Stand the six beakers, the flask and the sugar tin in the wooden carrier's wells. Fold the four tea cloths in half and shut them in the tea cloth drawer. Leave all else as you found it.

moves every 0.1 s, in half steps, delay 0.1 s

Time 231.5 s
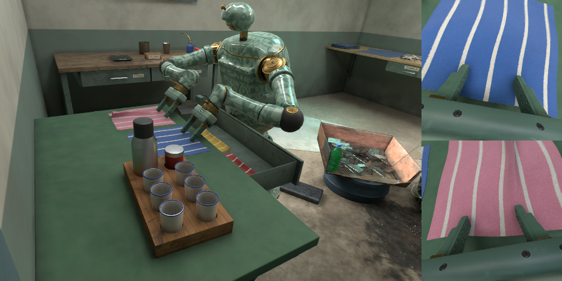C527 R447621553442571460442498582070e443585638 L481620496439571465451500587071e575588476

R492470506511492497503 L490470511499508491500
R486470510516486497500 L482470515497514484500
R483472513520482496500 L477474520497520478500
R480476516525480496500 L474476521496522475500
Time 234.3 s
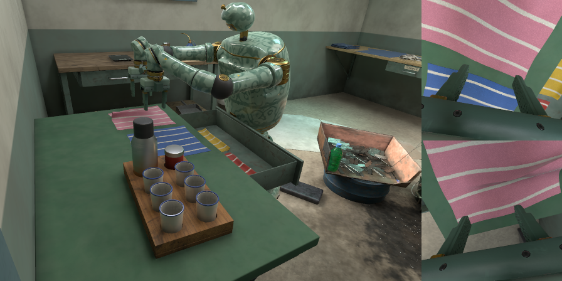C527 R422604565496600495412494453070e440567636 L445604525495600499582505557070e513570503

R492496504508482496500 L488496511498518493500
R497498503504490499500 L492496506499512496500
R497498503502496501500 L497498503
hold
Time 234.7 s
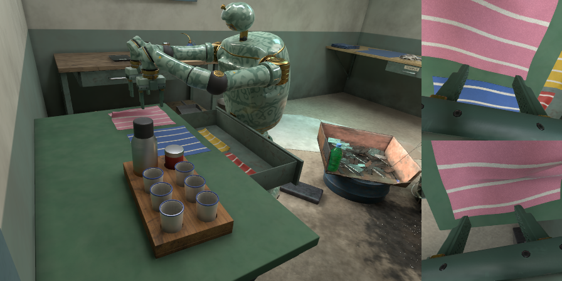C527 R420604566500600501419500441070e441566632 L442604528501600499590500544070e508568509

hold
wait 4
R501500503
hold
hold
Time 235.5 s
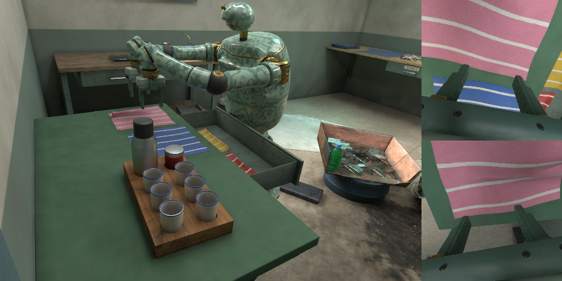C527 R420604566499600501419500441070e441565632 L442604528501600499590500544070e508568509

R502498501
hold
R498502499 L496502499
R491508495 L489506496
R482518490 L478516491
R475526486498500499500 L469524486
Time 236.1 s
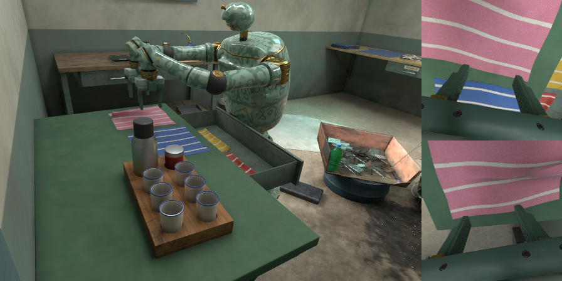C527 R419605565499600501419500441070e442566632 L440605527501600499590500544070e508569510

R472534484 L467534485501502503500
R471540486 L466538487
R480542489 L476540490
R489540494 L485540493
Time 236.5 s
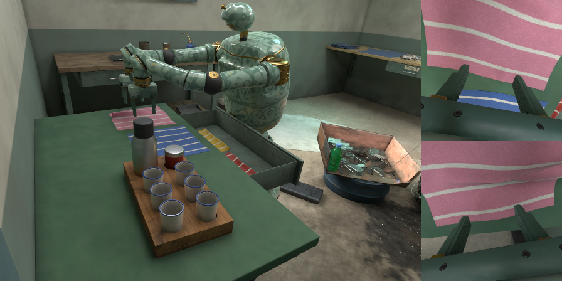C527 R413613562500600501419500441070e444570626 L433612524501600500590499543070e504571517

R494536498 L495536496
R498530499 L498530499
R500520500498500499500 L500522500
R502512501 L500512500
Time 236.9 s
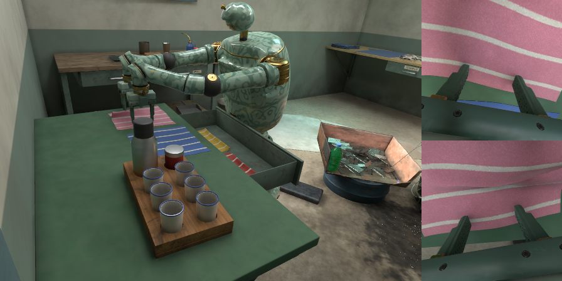C527 R411619561500600500420500441070e445574625 L432619523500600500590500543070e503574519

L502504501
hold
hold
hold
